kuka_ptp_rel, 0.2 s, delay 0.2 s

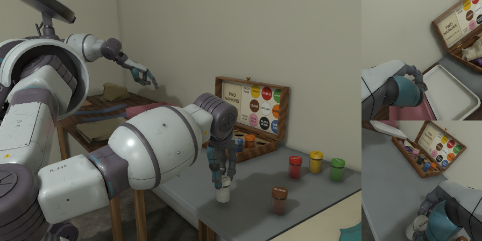R joints -26 57 65 124 93 -66 -26, 424 -563 90, 2 1 -100, 88 47 2, 33, tips 22 30 153, 30 84 154, 5 85 155. L joints 149 74 -113 131 65 -60 54, 646 277 207, 8 -1 -100, -98 17 -8, 0, tips 44 -96 117, 41 -136 150, 8 -50 80. Torso joints 369. Base. Camera -131 -1148 497, 56 78 -28, 81 -59 -4

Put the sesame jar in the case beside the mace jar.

R: PTP_REL {A1 0.50, A2 2.10, A3 2.41, A4 -0.12, A5 1.62, A6 -2.48, A7 1.61}
R: GRIP(17.9)
R: SET_thumb({thumb_x 0.0, thumb_y 3.0, thumb_z -1.0})
R: SET_index({index_x -0.8, index_y -3.0, index_z -0.9})
L: PTP_REL {A1 -0.11, A2 -0.03, A3 -0.06, A4 0.00, A5 -0.12, A6 0.06, A7 0.08}
SET_torso({t1 0.9})
